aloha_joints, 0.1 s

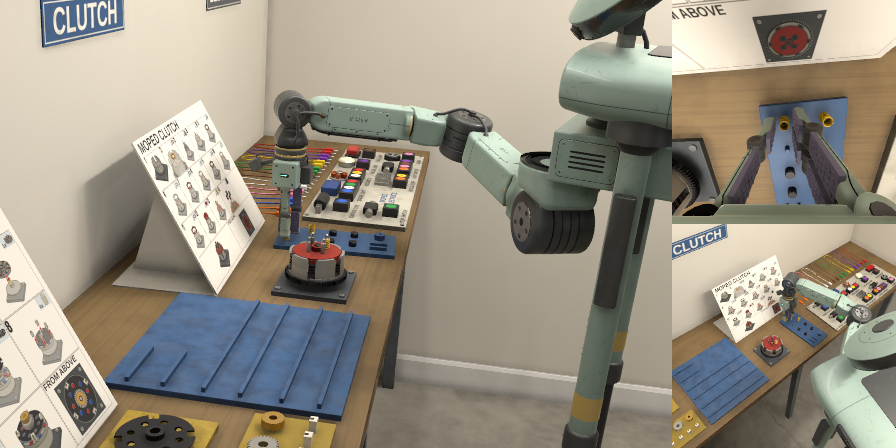R joints 53 100 -84 90 -80 96 24, 769 -63 860, 0 0 -100, 25 -97 0, 21. Torso joints 581. Base. Camera -13 1371 1426, 40 -86 -32, -89 -44 6
[0.918, 1.739, -1.467, 1.578, -1.398, 1.672, 0.420, 0.18, 0.581, 0.000, 0.000, 0.000]

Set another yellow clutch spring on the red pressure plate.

[0.918, 1.740, -1.467, 1.578, -1.398, 1.672, 0.420, 0.08, 0.581, 0.000, 0.000, 0.000]
